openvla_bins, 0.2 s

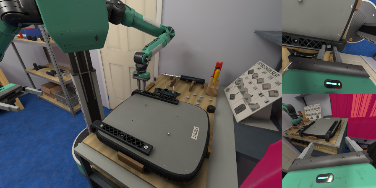R -483 27 544, 96 25 7, -8 52 -85, 110. L 4 -38 873, 1 86 50, -86 -24 44, 26. Base. Camera 523, -1 -86 -51

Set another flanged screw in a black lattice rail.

128 128 128 128 128 128 255 131 116 131 128 128 128 61 128 128 128
